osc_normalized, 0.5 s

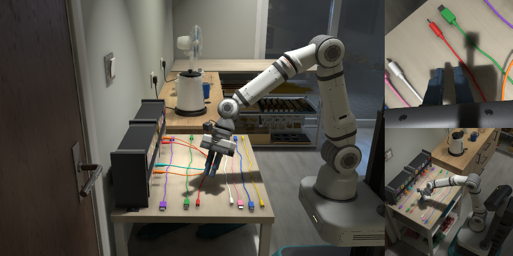R 561 131 67, 31 38 -87, 77 -63 0, 14. Base. Camera 637 1154 624, -2 -93 -36, -100 2 -1

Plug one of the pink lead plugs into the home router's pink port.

[-0.403, 0.223, -0.040, 0.004, -0.006, 0.567, 0.75, 0.000, 0.000, 0.000]
